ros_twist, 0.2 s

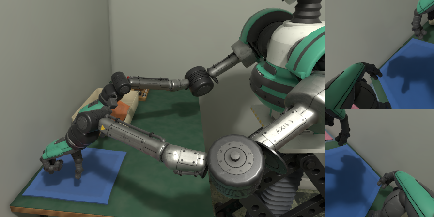R 645 -38 81, 4 -2 -100, 99 12 4, 64, tips 15 8 125, 24 86 126, 6 86 126, -10 40 66, -21 39 60. L 658 161 83, 4 0 -100, -97 22 -4, 63, tips 15 -8 124, 24 -86 126, 6 -86 125, -10 -40 66, -22 -39 59. Base. Camera 387 700 557, 1 -90 -44, -100 -3 4

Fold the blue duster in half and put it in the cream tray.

right_twist: {linear: {x: -0.007, y: 0.031, z: -0.097}, angular: {x: 0.01, y: 0.11, z: 0.00}}
right_gripper: {position: 0.066}
right_thumb: {thumb_x: 0.000, thumb_y: 0.000, thumb_z: 0.000}
right_index: {index_x: 0.000, index_y: 0.000, index_z: 0.000}
right_middle: {middle_x: 0.004, middle_y: 0.005, middle_z: 0.000}
right_ring: {ring_x: 0.000, ring_y: 0.000, ring_z: 0.000}
right_little: {little_x: 0.000, little_y: 0.000, little_z: 0.000}
left_twist: {linear: {x: -0.009, y: 0.029, z: -0.095}, angular: {x: -0.01, y: 0.10, z: 0.00}}
left_gripper: {position: 0.066}
left_thumb: {thumb_x: 0.000, thumb_y: 0.005, thumb_z: 0.000}
left_index: {index_x: 0.000, index_y: -0.006, index_z: 0.000}
left_middle: {middle_x: 0.000, middle_y: -0.006, middle_z: 0.000}
left_ring: {ring_x: 0.000, ring_y: 0.000, ring_z: 0.000}
left_little: {little_x: 0.000, little_y: 0.000, little_z: 0.000}
cmd_vel: {linear: {x: 0.000, y: 0.000}, angular: {z: 0.00}}
